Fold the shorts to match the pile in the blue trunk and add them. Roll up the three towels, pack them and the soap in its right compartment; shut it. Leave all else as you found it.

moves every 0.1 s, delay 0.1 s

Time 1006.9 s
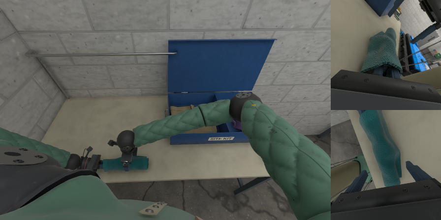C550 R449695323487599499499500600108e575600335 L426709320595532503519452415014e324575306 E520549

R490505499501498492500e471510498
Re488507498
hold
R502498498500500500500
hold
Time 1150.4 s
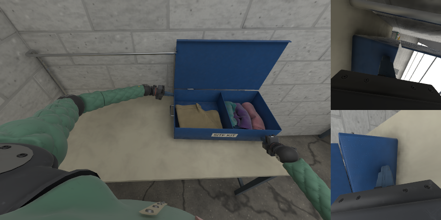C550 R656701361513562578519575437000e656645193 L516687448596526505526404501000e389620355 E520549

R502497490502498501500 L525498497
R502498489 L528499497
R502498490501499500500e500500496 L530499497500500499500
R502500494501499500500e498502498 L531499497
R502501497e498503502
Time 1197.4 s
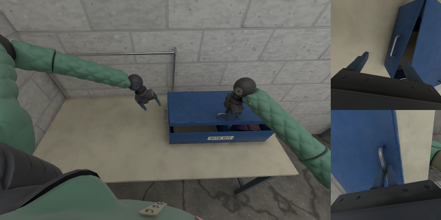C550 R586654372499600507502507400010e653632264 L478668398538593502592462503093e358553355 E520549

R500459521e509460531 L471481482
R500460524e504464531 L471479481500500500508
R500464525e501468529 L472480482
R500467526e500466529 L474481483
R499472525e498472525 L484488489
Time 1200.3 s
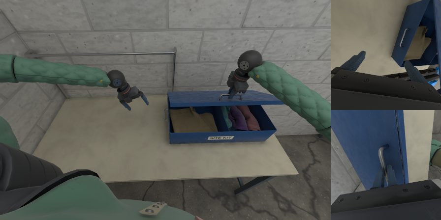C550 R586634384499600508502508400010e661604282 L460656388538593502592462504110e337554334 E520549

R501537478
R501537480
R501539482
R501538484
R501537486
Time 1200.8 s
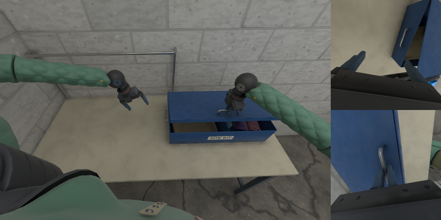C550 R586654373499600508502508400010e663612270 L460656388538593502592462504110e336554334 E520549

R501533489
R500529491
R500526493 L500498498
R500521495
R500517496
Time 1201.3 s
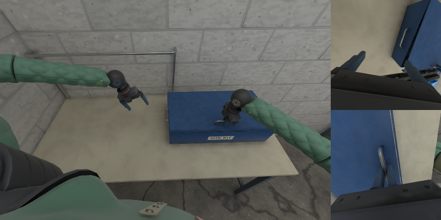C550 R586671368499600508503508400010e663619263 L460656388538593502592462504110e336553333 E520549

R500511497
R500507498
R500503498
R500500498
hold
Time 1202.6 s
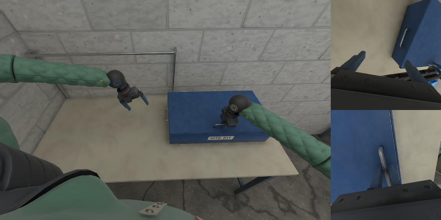C550 R587677367499600508504508400020e662622261 L460656388538593502592462504110e336553333 E520549

hold
hold
hold
R501490498501500501520e501494505
R501473497e504489506
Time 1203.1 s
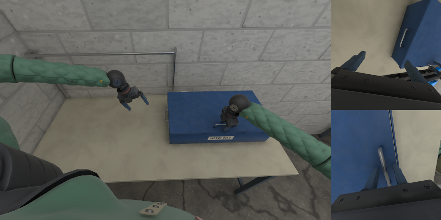C550 R587677367499600508504508400050e663622261 L460656388538593502592462504110e336553333 E520549

R502463492500500500515
R503463484
R504467478500500500515
R505469476
R507470472502500500507
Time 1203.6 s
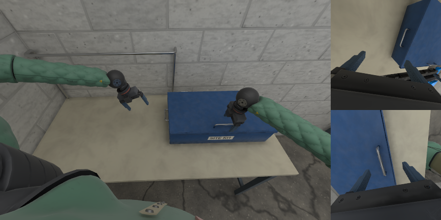C550 R588660361499600509504509400090e667615258 L460656388538593502592462504110e336553333 E520549

R509473467504500500500
R511476462507500500507
R512477461508500501500
R513477460508500501506
R512477462507500501500e518479461
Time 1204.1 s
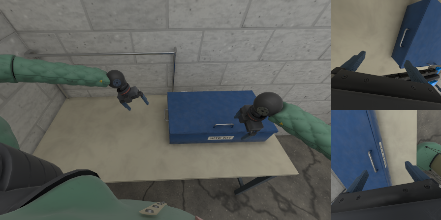C550 R593647343499598519503519402110e677608242 L460655388538593502592462504110e336554333 E520549

R509482470506500500500
R505490485
hold
hold
hold
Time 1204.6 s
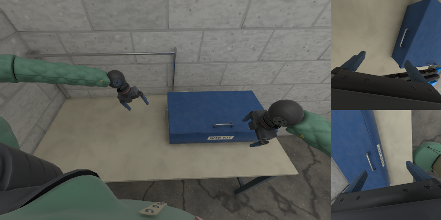C549 R595642335499597526503526403110e683602230 L460656389538593502592462504110e336554334 E520549

hold
hold
R502499496
hold
hold
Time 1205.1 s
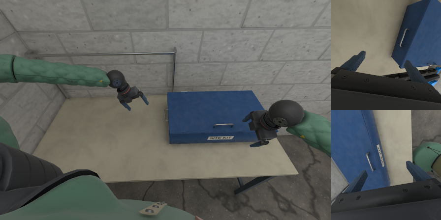C550 R596642334499597526503526403110e683601229 L460656388538593502592462503110e336554333 E520549

hold
hold
hold
hold
hold
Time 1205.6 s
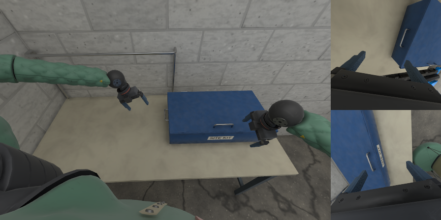C550 R596642334499597526503526403110e683601229 L460656388538593502592462504110e336554333 E520549

hold
hold
hold
hold
hold
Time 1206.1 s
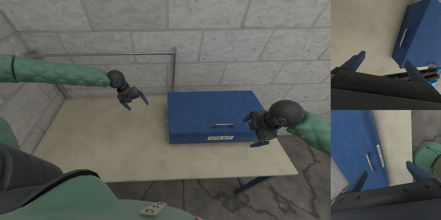C550 R596642334499597526503526403110e683601229 L460656388538593502592462504110e336554334 E520549

hold
hold
hold
hold
hold
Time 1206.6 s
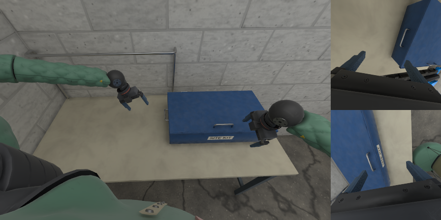C550 R596642334499597526503526403110e683601229 L460656388538593502592462504110e336554333 E520549

done
